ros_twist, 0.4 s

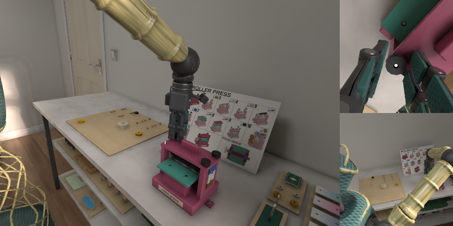R 839 -345 171, 0 0 -100, -57 -82 0, 33. Base. Camera 634 -856 442, 30 89 -35, 95 -29 7

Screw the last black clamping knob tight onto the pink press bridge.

twist: {linear: {x: 0.000, y: 0.000, z: 0.001}, angular: {x: 0.00, y: 0.00, z: 0.00}}
gripper: {position: 0.035}
cmd_vel: {linear: {x: 0.000, y: 0.000}, angular: {z: 0.000}}
